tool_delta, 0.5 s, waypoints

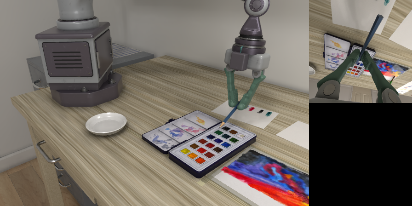R 190 275 560, -9 99 -8, 71 1 -71, 6. Camera 1098, -1 43 90, 100 3 0

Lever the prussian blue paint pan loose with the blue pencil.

R462495475500567506494
